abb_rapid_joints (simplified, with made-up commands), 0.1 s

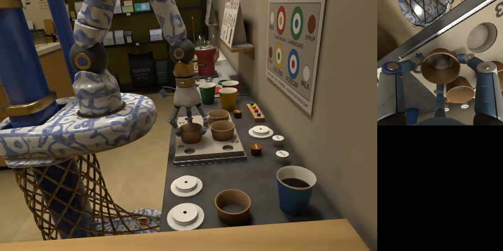R joints 2 22 -6 141 8 17 -46, 349 -41 77, 0 0 -100, 87 50 0, 72, tips 0 -43 146, 39 22 146, -39 22 146. Torso joints 528. Base. Camera 369 -808 453, -3 90 -43, 100 -1 -9
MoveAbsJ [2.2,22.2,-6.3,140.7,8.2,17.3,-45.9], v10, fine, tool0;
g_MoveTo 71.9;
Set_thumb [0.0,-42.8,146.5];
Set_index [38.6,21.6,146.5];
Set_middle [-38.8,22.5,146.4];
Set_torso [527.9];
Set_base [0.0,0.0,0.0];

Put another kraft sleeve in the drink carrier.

MoveAbsJ [2.5,22.8,-6.0,140.7,8.4,16.6,-46.1], v30, fine, tool0;
g_MoveTo 57.3;
Set_thumb [0.0,-31.9,144.5];
Set_index [25.4,14.6,144.0];
Set_middle [-25.6,14.7,143.8];
Set_base [0.0,0.1,0.0];
